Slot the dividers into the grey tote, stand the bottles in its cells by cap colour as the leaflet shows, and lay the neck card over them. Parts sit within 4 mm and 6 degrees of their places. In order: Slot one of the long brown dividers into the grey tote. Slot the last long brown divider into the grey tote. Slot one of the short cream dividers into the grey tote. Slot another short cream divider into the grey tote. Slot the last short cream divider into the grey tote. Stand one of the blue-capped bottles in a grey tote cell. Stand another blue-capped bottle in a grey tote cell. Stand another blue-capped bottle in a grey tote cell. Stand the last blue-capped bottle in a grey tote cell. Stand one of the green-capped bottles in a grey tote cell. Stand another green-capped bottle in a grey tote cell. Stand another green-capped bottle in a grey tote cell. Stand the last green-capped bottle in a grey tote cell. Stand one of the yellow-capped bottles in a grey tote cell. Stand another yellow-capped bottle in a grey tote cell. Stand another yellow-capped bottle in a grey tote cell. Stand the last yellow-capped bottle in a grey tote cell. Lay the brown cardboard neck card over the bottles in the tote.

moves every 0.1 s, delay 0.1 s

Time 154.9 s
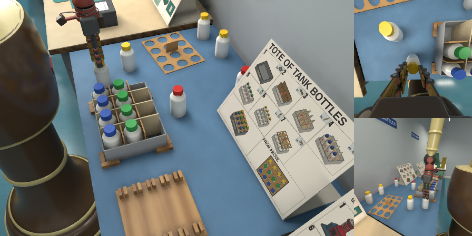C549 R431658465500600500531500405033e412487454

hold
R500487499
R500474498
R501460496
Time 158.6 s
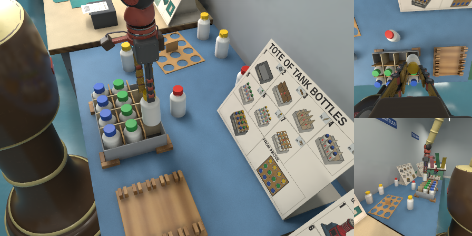C549 R481632395500600500531500405032e422478411

R498510502
R499509501499500499500
R499509501
R499509500
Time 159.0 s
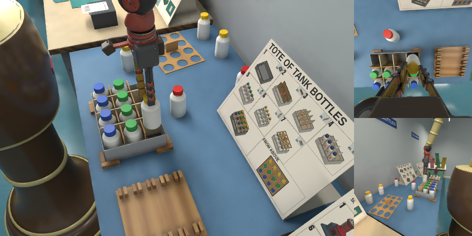C549 R481636396501600499531499405032e424480411

R498509500
R498509500
R499509501
R499510501
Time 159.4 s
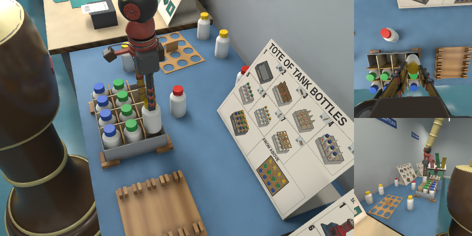C549 R481641395501600499531499405032e426483410

R498515501
R498520501
R499523500
R499523500
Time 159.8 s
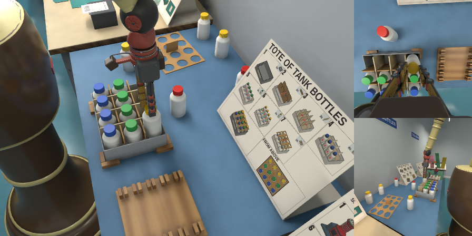C549 R481649396501600499531499405032e431490409

R498518501
R498512501500500499515
R498506501500500499513
R499502500
